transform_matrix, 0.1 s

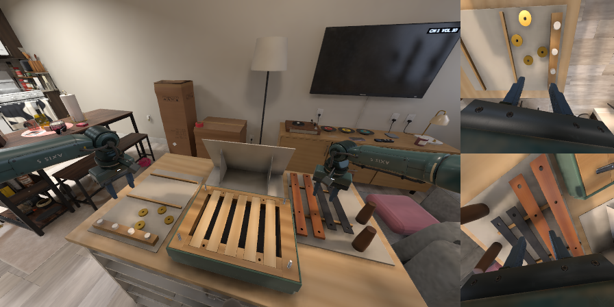R 559 -365 125, 4 -2 -100, 51 86 0, 47. L 515 384 191, 7 13 -99, -87 49 0, 50. Base. Camera 119 1 582, 86 1 -52, 1 -100 0
right matrix: -0.859 0.510 0.038 0.559 0.510 0.860 -0.022 -0.365 -0.044 0.000 -0.999 0.125; gripper: 0.047
left matrix: -0.486 -0.871 0.072 0.515 -0.861 0.491 0.129 0.384 -0.148 0.001 -0.989 0.191; gripper: 0.050
base: 0.000 0.000 0.000

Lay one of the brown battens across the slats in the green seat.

right matrix: -0.926 0.377 0.013 0.570 0.377 0.926 -0.001 -0.361 -0.012 0.004 -1.000 0.101
left matrix: -0.486 -0.871 0.072 0.515 -0.861 0.491 0.129 0.384 -0.147 0.001 -0.989 0.191
